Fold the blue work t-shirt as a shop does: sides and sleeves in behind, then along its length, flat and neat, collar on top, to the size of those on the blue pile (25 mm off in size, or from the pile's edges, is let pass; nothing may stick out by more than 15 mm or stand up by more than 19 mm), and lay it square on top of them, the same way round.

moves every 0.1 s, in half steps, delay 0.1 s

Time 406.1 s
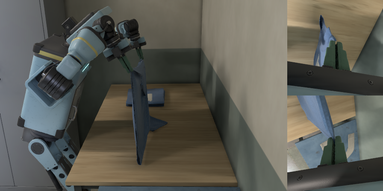C520 R484587569546589498589454495003e417582522 L493613732525597499597475495002e441592793

R468520501500500514500 L468520501500500514500
R468520501500500514500 L468520501500500514500
R468522501500500514500 L466520501500500514500
R468520501500500514500e486502494 L466520501500500512500
R466520501500500514500 L468520501500500512500
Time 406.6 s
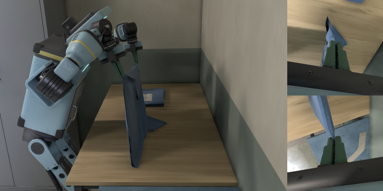C520 R476592570535594498594465495003e415585521 L484619732513599499599487495002e440594794

R466518501500500514500 L468520501500500514500
R468522501500500514500 L468522501502500514500
R468520501500500514500 L468522501500500514500
R466520501500500514500 L466520501500500514500
R466520501500500514500 L466520503500500514500
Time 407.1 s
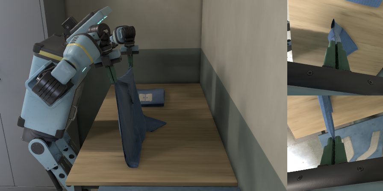C520 R467598570523597499597477494003e412586520 L475625733501600500600499495002e438596796

R468520501500500514500 L468520503500500512500
R468518501500500514500 L466520501500500512500
R468518501502500514500 L468520501500500514500
R466520501500500514500 L468520501500500514500
R466520501500500514500 L468518501500500514500e490502506
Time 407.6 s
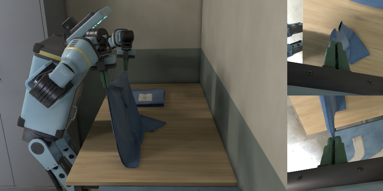C520 R458604570510599500599490494003e410589519 L466630733489599500599511495002e435598797

R468518501500500514500e484502497 L466518501500500514500e490500504
R468518501500500514500e482498497 L466518501500500512500
R470518503500500512500e486500498 L470518501500500512500
R480512503500500508500e492502498 L482512501
hold
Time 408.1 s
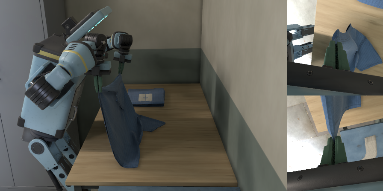C520 R449609571498600500600502494003e406590517 L457635734478597501597522495002e433600799

L500498500
hold
hold
hold
hold
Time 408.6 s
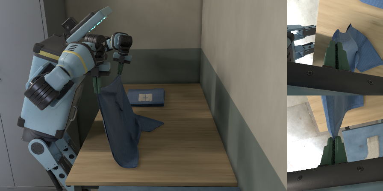C520 R448609571497600500600503494003e405590517 L457636734477597501597523495002e432600799

hold
R500500498500498502500
hold
R500500500
hold
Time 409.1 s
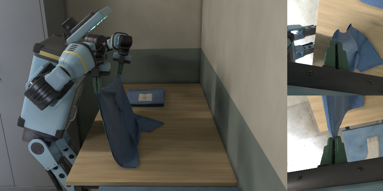C520 R448609570496600500600504495003e406590517 L457636734477597501597523495002e432600799

hold
hold
hold
hold
hold
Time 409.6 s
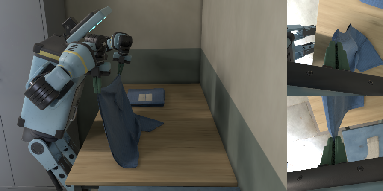C520 R448609571496600500600504495003e406590517 L457636734477597501597523495002e432600799

hold
hold
hold
hold
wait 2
R510502500 L508502500
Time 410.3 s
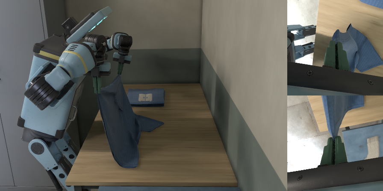C520 R448609571496600500600504495003e406590517 L457636734477597501597523495002e433600799

R518504499500500498500 L516504499
R524504497 L520504499500502498500
R524502497 L520504499500502496500
R522504499 L520504499500500496500
R522504499502500498500 L520504499500500496500
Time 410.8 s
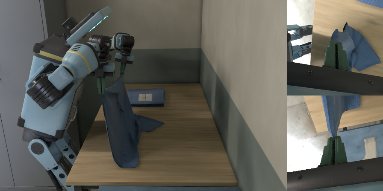C520 R453610570497600500600503495003e408589518 L461637733478598501597522494002e434600798

R522504499 L520504499500500496500
R522502499500500498500 L518502499500500496500
R524504497 L518502499
R522506497500500498500 L520504499502500498500
R522510499 L520512499502500498500
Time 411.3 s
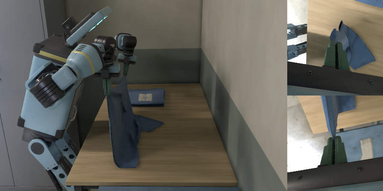C520 R459612570499600500600501495003e410589519 L466638733481598501598519494002e436601797

R522514499 L522518499500500498500
R522518499 L522520499500500498500
R522520499 L522518499
R522520499 L522518499500500498500
R522518497 L522520501
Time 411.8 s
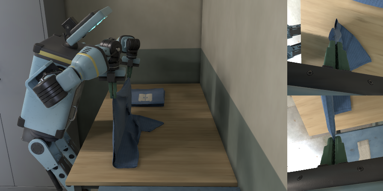C520 R466616570499600500600501495003e413589519 L472642733483598501598517494002e439602796

R520518499 L522520501
R522520499e508496504 L522520499500500498500
R526524499e510496504 L526526499
R532530499500500498500e512500504 L530530499
R534534499 L532532499
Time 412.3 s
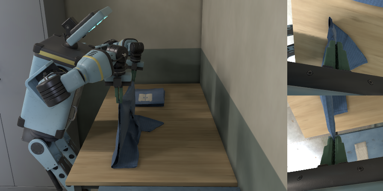C520 R472622570499600500600501495003e416589520 L479648732484599501599516494002e442605794

R534534497500500498500 L534534499e518506487
R532532499 L534534499500500500500
R532532499500500498500 L534532501
R532532499500500498500 L534534501
R534532497 L532534501
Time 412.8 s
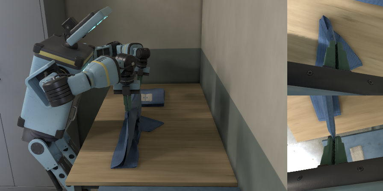C520 R481631569501600500600499495003e420590521 L488658732483599501598517494002e446607791

R534532497500500498500 L532534499
R534532499500500496500 L534534499
R534532499 L534532499
R532534499 L534532499
R532534497500502498500 L532534499500500502500
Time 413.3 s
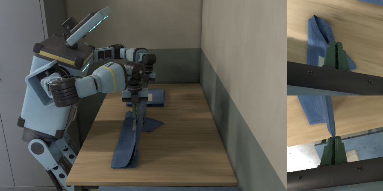C520 R490640569503600500600497496003e425591523 L497667732483599500598517494002e451611787

R534532499 L532534499
R534532499500500498500 L534534499
R532532499e518500509 L534532499
R534532497500500498500e520500511 L532534501
R534532497498500496500e520502511 L532534501
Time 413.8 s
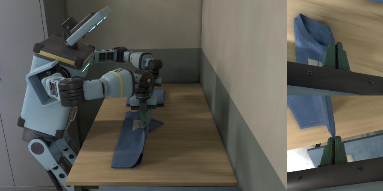C520 R499650569504600501600496495003e431593526 L506676731482598500598518494002e456615781

R534534499 L534534499502500500500
R534532499500500498500 L534532499
R534532497 L532534499
R534532497500500498500 L532534499
R534532499500500496500 L534534499
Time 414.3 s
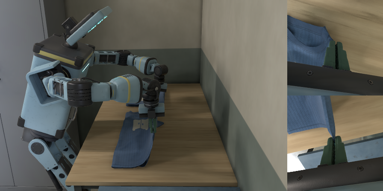C520 R509659568506600500600494495003e437595529 L515685731482598501598518494002e461619774

R534532499 L534534501500500500500
R532532497 L534534501e521510467
R534534497500500496500 L532532499
R536536497500500492500 L524524499
R538536499500500488500 L516516499
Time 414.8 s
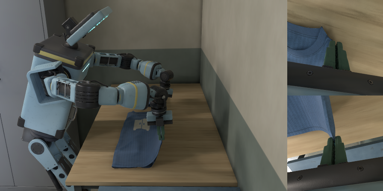C520 R518668568509600500600491495003e444599533 L524694731482598501598518494002e466623766

R538536499497500484500e512510510 L512512500
R538538497497502484500e510510510 L510512502
R540536499499502484500 L510514502
R540538499499500484500 L512514500
R540538497499500484500 L512514500
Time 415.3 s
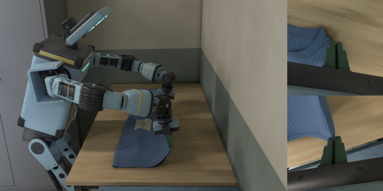C520 R528678568522598499597478495003e448603536 L528697731482598501598518494002e468625761

R538536497499500484500 L512510500
R534534497500500486500 L506508500
R532532499500500488500 L502504500
R532530499500500490500
R530530497498500490500
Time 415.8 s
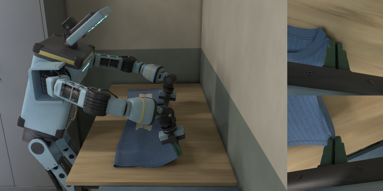C520 R538688567533594500594467495003e451609540 L530699731483598501598518494002e469626758

R530530499500500490500
R530530499500500490500
R530530497500500490500e515516518 L502502500
R532530497498500488500
R532530497498500490500
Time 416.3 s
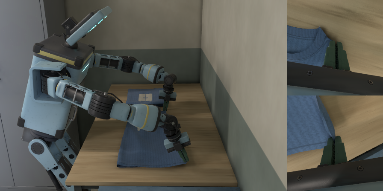C520 R546697567541591499591459496003e455615545 L530700731482598501598518494002e469626758

R528526497500502490500
R518516499
hold
hold
hold
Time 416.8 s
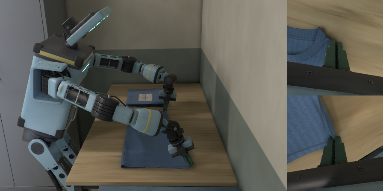C520 R551701567546589499589454495003e458619549 L530700731482598501598518494002e470626758

R500502498
hold
hold
R502500500500500498510
hold
R502502500
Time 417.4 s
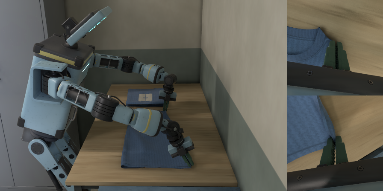C520 R551701567546589499588454495012e457619549 L530700731482598501598518494002e470626758

R502504500500500498507
hold
R502502500500500500503
R510498502
R516496501500500500503
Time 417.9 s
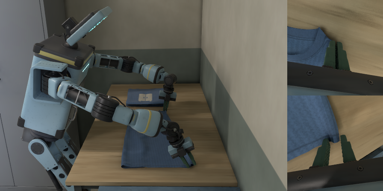C520 R551702566547588499588453495023e458620549 L530700731482598501598518494002e470626758

R520496499
R520492499500500500504
R510476502500500506500
R500460502500500510504
R496452504500500512500
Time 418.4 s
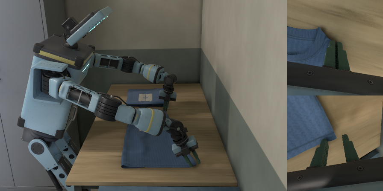C520 R555699567545589499589455495030e460620552 L530700731482598501598518494002e470626758

R490458502500500514500
R478476505501500518500
R464496505501500520503e502484498
R458506505501500520500
R456508503501500520500
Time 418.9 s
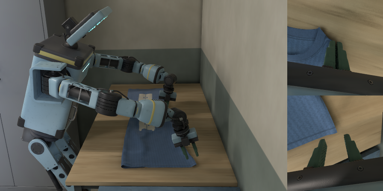C520 R551691568532595499595468495037e461614552 L530700731482598501598518494002e470626758

R456508505501500522500
R456508505501500522503
R456508505501500520500
R456508505501500520500
R456506507501500520500
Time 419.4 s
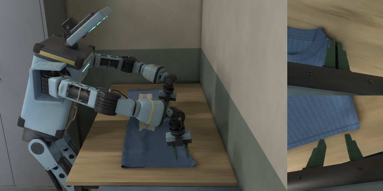C520 R539693569514599499599486495040e460614551 L530700731482598501598518494002e470626758

R460506505501500520500
R474504503
R492502502500500504500e502494502
hold
hold
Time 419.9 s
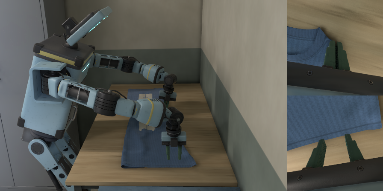C520 R531695570501600500600499495040e460613550 L530700731482598501598518494002e470627758

R500510500
R500518500
R500522502
R500522502502500500500
R500522502
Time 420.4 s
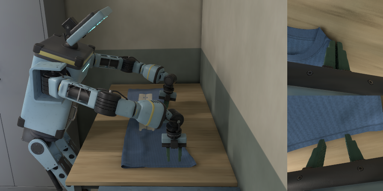C520 R531698570501600500600499495040e460615551 L530700731482598501598518494002e470626758

R500522500500500502500
R500522500
R500522500
R500514500
hold
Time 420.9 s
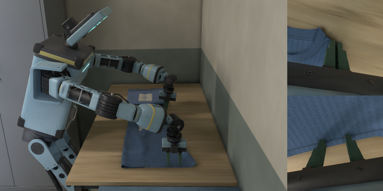C520 R531704570499600500600501495040e461619553 L530700731482598501598518494002e470626758

hold
hold
R500502500
R500506500
R500508502
R500506502
